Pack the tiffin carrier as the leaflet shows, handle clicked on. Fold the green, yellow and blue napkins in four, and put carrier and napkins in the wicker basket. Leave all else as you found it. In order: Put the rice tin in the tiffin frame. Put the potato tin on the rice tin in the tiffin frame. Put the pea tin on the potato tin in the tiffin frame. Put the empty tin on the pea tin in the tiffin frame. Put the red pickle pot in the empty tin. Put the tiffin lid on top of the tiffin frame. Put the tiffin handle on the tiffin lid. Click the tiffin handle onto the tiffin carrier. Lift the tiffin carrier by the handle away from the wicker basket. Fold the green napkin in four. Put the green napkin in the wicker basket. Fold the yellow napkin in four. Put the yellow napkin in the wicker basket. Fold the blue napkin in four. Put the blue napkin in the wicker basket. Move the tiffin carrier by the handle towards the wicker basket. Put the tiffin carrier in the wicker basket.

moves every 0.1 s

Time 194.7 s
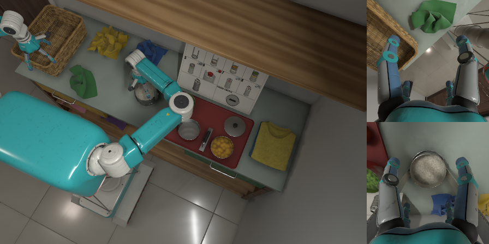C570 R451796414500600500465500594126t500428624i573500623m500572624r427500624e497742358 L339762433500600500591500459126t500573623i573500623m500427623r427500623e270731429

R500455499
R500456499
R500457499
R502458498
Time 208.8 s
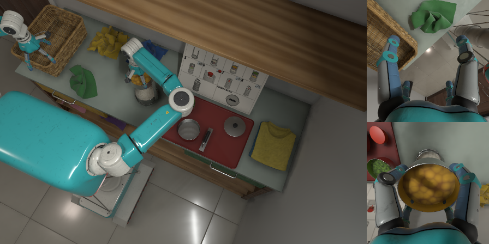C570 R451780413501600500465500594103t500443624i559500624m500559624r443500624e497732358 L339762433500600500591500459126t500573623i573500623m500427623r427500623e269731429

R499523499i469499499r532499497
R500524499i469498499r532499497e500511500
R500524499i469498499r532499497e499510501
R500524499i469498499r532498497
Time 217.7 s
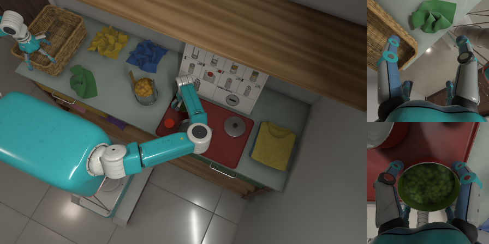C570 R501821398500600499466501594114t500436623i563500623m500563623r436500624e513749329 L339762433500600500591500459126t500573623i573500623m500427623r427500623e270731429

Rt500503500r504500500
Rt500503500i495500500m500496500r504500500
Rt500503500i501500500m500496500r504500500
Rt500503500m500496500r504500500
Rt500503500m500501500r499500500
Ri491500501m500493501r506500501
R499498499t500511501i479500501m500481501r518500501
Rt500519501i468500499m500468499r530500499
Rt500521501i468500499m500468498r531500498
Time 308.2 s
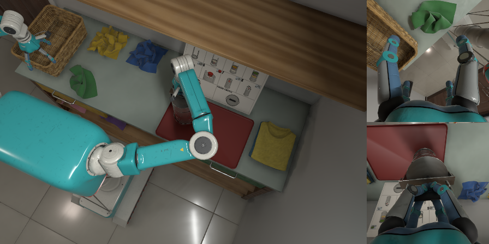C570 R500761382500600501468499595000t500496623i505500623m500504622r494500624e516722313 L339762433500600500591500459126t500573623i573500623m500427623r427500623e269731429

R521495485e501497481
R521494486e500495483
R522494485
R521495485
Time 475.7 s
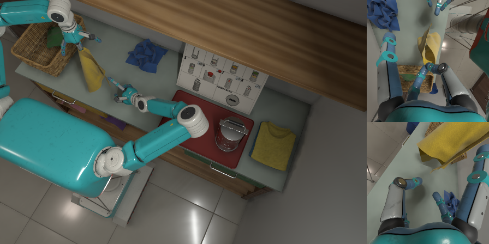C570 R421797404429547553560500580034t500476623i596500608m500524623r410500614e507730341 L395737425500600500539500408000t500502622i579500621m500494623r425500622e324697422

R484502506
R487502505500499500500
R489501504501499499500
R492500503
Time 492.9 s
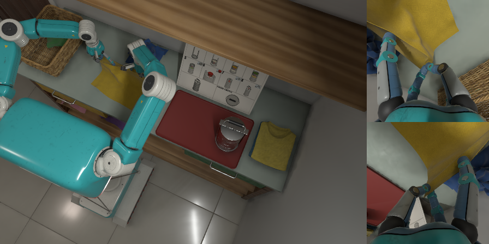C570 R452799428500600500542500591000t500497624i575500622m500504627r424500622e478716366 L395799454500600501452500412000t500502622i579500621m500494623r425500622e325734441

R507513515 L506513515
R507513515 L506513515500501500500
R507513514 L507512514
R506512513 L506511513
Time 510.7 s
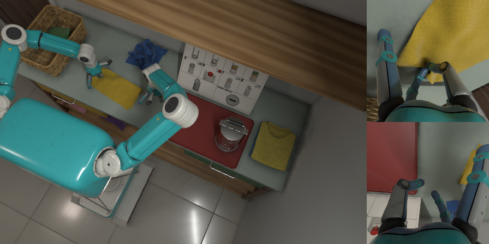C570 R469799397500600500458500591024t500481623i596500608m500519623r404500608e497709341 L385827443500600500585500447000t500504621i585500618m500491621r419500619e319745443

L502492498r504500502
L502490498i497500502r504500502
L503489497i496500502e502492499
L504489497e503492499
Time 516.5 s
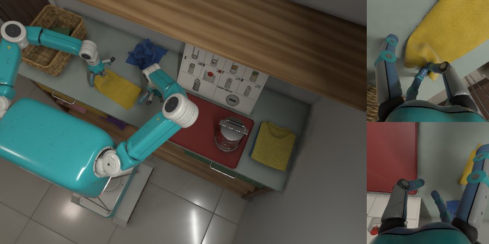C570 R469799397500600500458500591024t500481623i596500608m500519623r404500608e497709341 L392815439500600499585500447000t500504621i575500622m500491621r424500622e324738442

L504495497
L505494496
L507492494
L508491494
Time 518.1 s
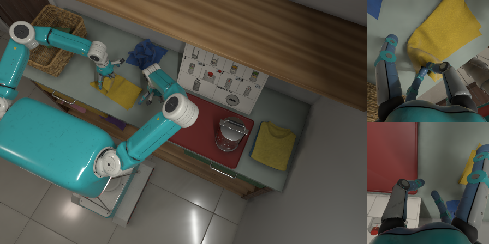C570 R469799397500600500458500591024t500481623i596500608m500519623r404500608e497709341 L407804429500600500585500447000t500504621i575500622m500491621r424500622e337733438

L507496494
L505496495
L504497497
L503498498
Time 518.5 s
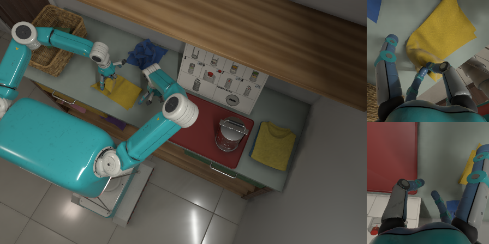C570 R469799397500600500458500591024t500481623i596500608m500519623r404500608e497709341 L409804428500600499585500447000t500504621i575500622m500491621r424500622e339733437

hold
hold
hold
hold
hold
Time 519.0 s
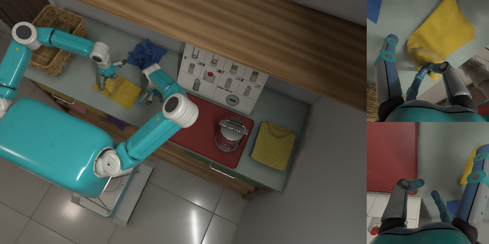C570 R469799397500600500458500591024t500481623i596500608m500519623r404500608e497709341 L410804428500600499585500447000t500504621i575500622m500491621r424500622e340733437

L498499500
L495499501
L493500503
L491501504
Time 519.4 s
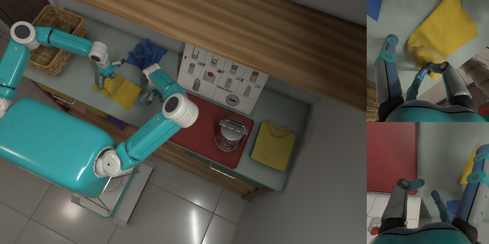C570 R469799397500600500458500591024t500481623i596500608m500519623r404500608e497709341 L407804429500600500585500447000t500504621i575500622m500491621r424500622e338733437

L489501505
L487502507
L486503507
L486503507
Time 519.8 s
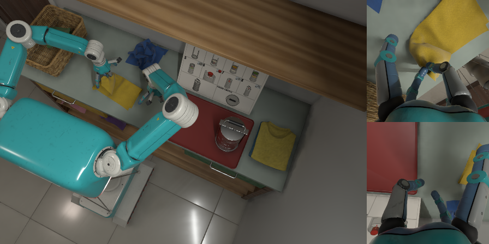C570 R469799397500600500458500591024t500481623i596500608m500519623r404500608e497709341 L402806432500600499585500447000t500504621i575500622m500491621r424500622e333734439

L487504506e489498502
L488505507
L488506506
L488507506
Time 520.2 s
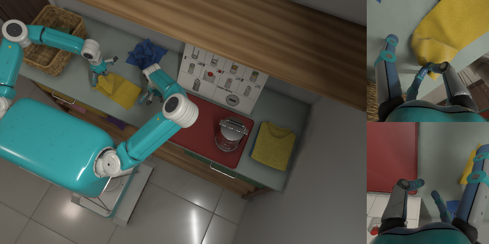C570 R469799397500600500458500591024t500481623i596500608m500519623r404500608e497709341 L397809435500600500585500447000t500504621i575500622m500491621r424500622e328734440

L488507506
L488507507
L488507506
L489507506
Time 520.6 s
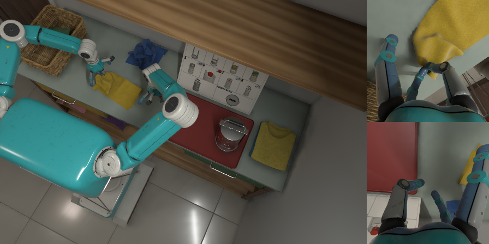C570 R469799397500600500458500591024t500481623i596500608m500519623r404500608e497709341 L392812438500600500585500447000t500504621i575500622m500491621r424500622e324736441

L489508506
L489509506
L490509506
L490509505
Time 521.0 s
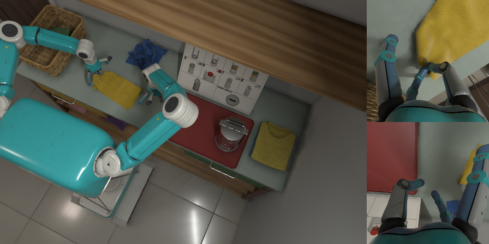C570 R469799397500600500458500591024t500481623i596500608m500519623r404500608e497709341 L388817441500600500585500447000t500504621i575500622m500491621r424500622e320738442

L490510505
L491510505
L493509504
L495508502
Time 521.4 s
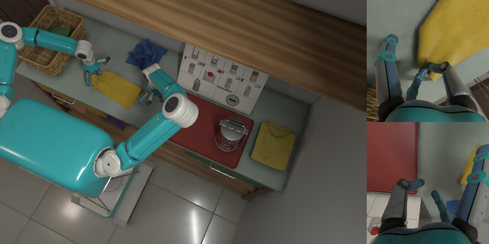C570 R469799397500600500458500591024t500481623i596500608m500519623r404500608e497709341 L384821444500600499585500447000t500504621i575500622m500491621r424500622e317741443

L496507501
L497507501
L498505501
L499503500
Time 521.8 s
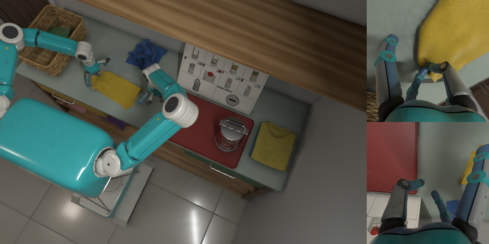C570 R469799397500600500458500591024t500481623i596500608m500519623r404500608e497709341 L383825444500600500585500447000t500504621i575500622m500491621r424500622e317742443

hold
L500499499
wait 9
Lt500482486i503500499m500528478r498500499
Lt500497495i510500495m500512491r489500494
Lt500513501i516500491m500494500r485500491
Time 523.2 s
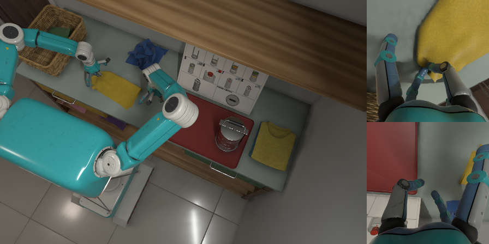C570 R469799397500600500458500591024t500481623i596500608m500519623r404500608e497709341 L383825444500600500585500447000t500504621i578500621m500491621r422500621e317743443

Lt500518502i515500491m500487502r487500492
Lt500519504i511500492m500484504r489500492
Lt500510502i508500493m500489503r491500493
Lt500503500r494500495
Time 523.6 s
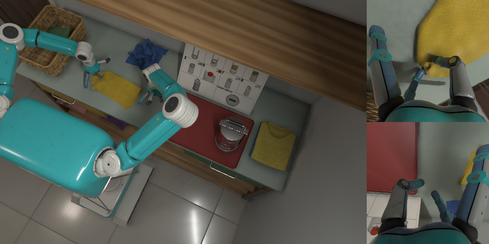C570 R469799397500600500458500591024t500481623i596500608m500519623r404500608e497709341 L383825444500600500585500447030t500523623i592500611m500479623r407500611e317743443

Lt500499500i504500497m500499500
hold
hold
hold
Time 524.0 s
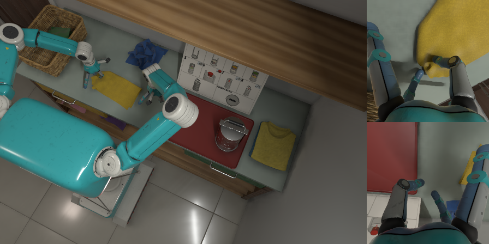C570 R469799397500600500458500591024t500481623i596500608m500519623r404500608e497709341 L383825444500600500585500447030t500522623i597500608m500478623r404500609e317743443

L500494499
R501498499 L500489499
R502498498 L500484499
R502498498 L502481498
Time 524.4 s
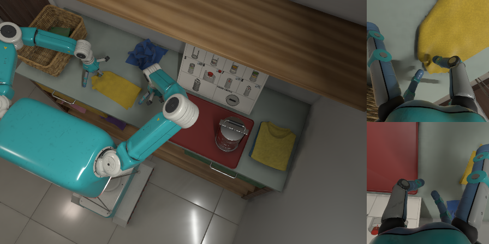C570 R469799397500600500458500591024t500481623i596500608m500519623r404500608e497709340 L383820444500600500585500447030t500522623i597500608m500478623r404500609e316741443

R503498498 L509482494
R503498498 L516485489
R504499497 L522491485
R504498497 L525494483
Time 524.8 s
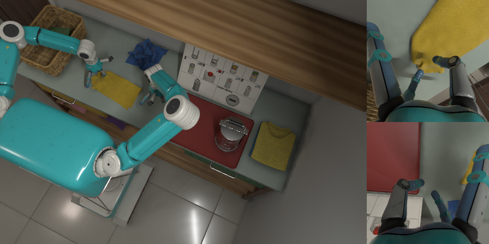C570 R471799396500600500458500591024t500481623i596500608m500519623r404500608e498709339 L391815439500600500585500447030t500522623i597500608m500478623r404500609e321738442

R503498497 L526496482e527497496
R503498498 L527496482
R504498497 L527496482
R504498497 L526496482
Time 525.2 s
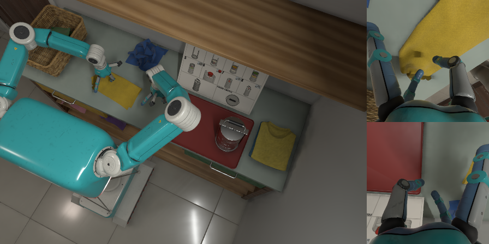C570 R472798395500600500458500591024t500481623i596500608m500519623r404500608e498710338 L403814431500600499585500447030t500522623i597500608m500478623r404500609e333738440

R503498498 L527496482501501499500
R503498498 L527495481
R503498497 L526495481
R503498497 L526496482500500500500
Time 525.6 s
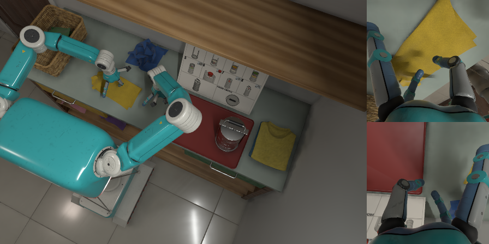C570 R474798395500600500458500591024t500481623i596500608m500519623r404500608e499710336 L414813423500600500585500447030t500522623i597500608m500478623r404500609e344738436

R503498498 L527496482
R504498498 L527496482
R504498497 L526498482
R503498497 L525500482
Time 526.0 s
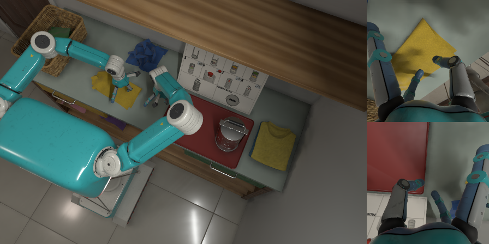C570 R476798394500600500458500591024t500481623i596500608m500519623r404500608e500710335 L426812416500600500585500447030t500522623i597500608m500478623r404500609e356740430

R503498498 L521505485
R503498498 L515510489
L508513494
R501498498 L503513497
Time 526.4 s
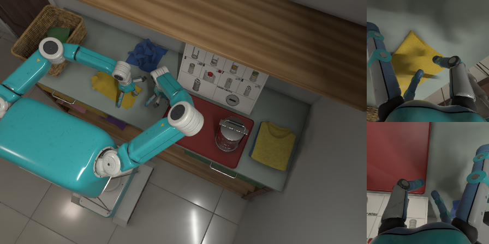C570 R477798393500600500458500591024t500481623i596500608m500519623r404500608e501710334 L432817412500600500585500447030t500522623i597500608m500478623r404500609e363743425

L500511499
R501499499 L500508499
hold
L499500499
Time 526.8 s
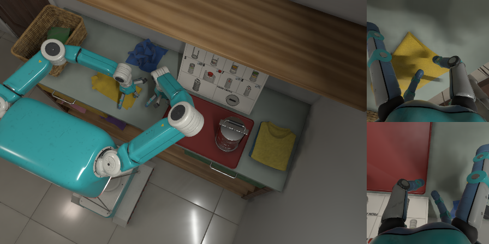C570 R477798393500600500458500591024t500481623i596500608m500519623r404500608e501710334 L432820412500600500585500447030t500522623i597500608m500478623r404500609e364746425

hold
hold
L499500500
L499501500
L498502500
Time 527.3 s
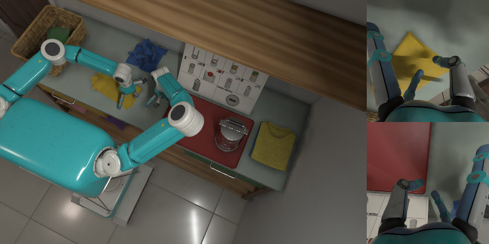C570 R477798393500600500458500591024t500481623i596500608m500519623r404500608e501710334 L431821412500600500585500447030t500522623i597500608m500478623r404500609e363746425

L498503500
L497505500
L497506500
L497506501
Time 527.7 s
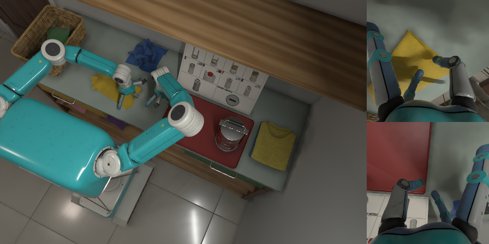C570 R477798393500600500458500591024t500481623i596500608m500519623r404500608e501710334 L431823412500600500585500447030t500522623i597500608m500478623r404500609e363747426

L497506501
L497506500500499500500
L498505500500498500500
L499504500500497500500
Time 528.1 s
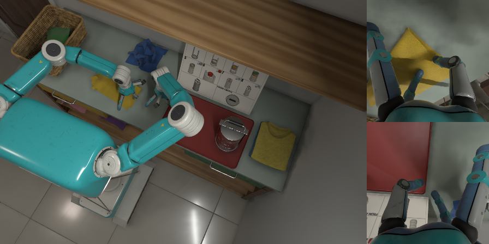C570 R477798393500600500458500591024t500481623i596500608m500519623r404500608e501710334 L429826413500600500585500448030t500522623i597500608m500478623r404500609e362749426

L500503499
L500502499500498500500
L500501499500498500500
L500502499
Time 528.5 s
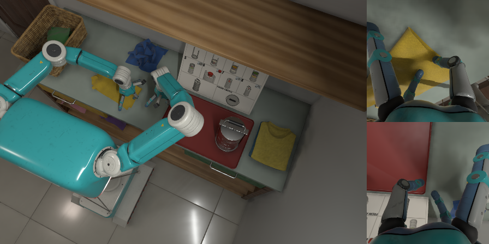C570 R477798393500600500458500591024t500481623i596500608m500519623r404500608e501710334 L430828413500600500587500451030t500521623i597500608m500478623r404500609e363750426

L500502499500499500500
hold
Lm500501501
hold
Lt500502501
Lt500497500m500504500
Lt500496500m500505500
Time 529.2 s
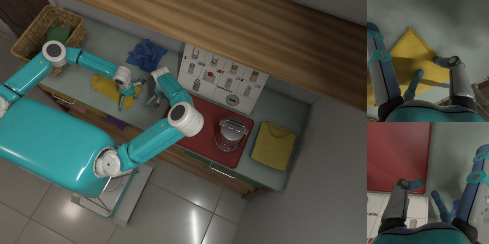C570 R477798393500600500458500591024t500481623i596500608m500519623r404500608e501710334 L430827413500600500587500452029t500521623i597500608m500478623r404500609e363750426

Lt500495500
Lt500495500m500505500
Lt500495500m500505500
Lt500495500
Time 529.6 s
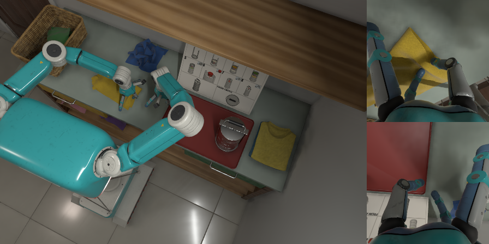C570 R477798393500600500458500591024t500481623i596500608m500519623r404500608e501710334 L430827413500600500587500452019t500515623i597500608m500483623r404500609e363750426

Lt500495500m500505500
Lt500495500m500505500
Lt500495500
Lt500501500m500505500
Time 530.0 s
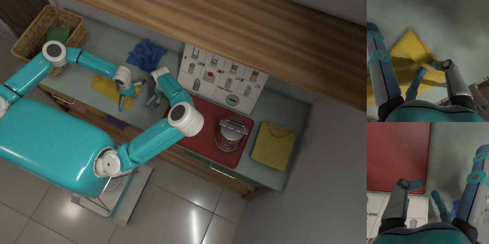C570 R477798393500600500458500591024t500481623i596500608m500519623r404500608e501710334 L430827413501600500587499452010t500511623i597500608m500487623r404500609e363750426

L498503500t500501500m500505500
Lm500505500
Lm500505500
Lm500505500
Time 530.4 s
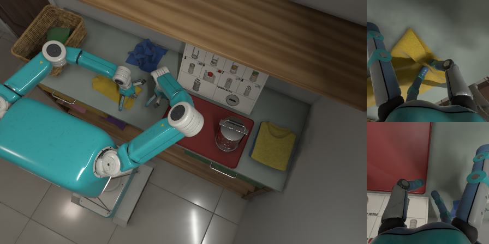C570 R477798393500600500458500591024t500481623i596500608m500519623r404500608e501710334 L430827413501600500587499452005t500512623i597500608m500493623r404500609e363750426

Lm500505500
Lm500505502
Lm500505502
Lt500494497m500509497
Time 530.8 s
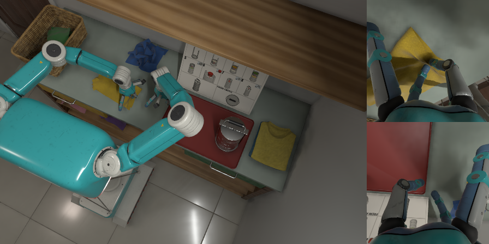C570 R477798393500600500458500591024t500481623i596500608m500519623r404500608e501710334 L430827413500600500588500452002t500514624i597500608m500498624r404500609e363750426

Lt500481490i497500502m500521483r504500503
Lt500471481i495500504m500530468r505500504
Lt500470479i495500505m500532464r505500504
Li495500504r505500504
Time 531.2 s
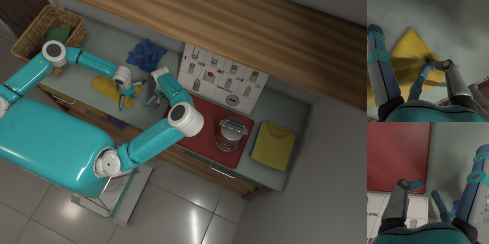C570 R477798393500600500458500591024t500481623i596500608m500519623r404500608e501710334 L430827413501600500587499452000t500511624i593500611m500499623r408500612e363750426

Li495500504r505500504
Li493500505m500533466r506500504
Lr506500504
Lr506500504
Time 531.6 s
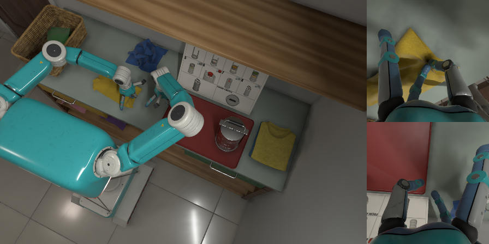C570 R477798393500600500458500591024t500481623i596500608m500519623r404500608e501710334 L430827413501600500587499452000t500511623i584500618m500498623r414500616e363750426

L498502500r506500503
L498500500r506500503
L498498500r505500503
L498495500r505500503
